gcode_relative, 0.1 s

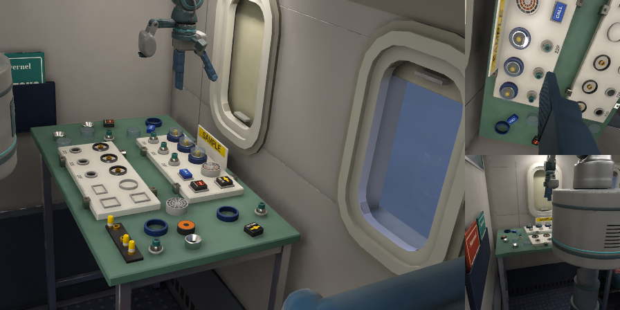R 626 -2 266, 0 0 -100, -100 0 0, 90. Base. Camera -18 -1403 755, 47 78 -41, 88 -47 9

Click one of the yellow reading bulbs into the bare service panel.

G91 G1 X-0.7 Y0.3 Z-3.3
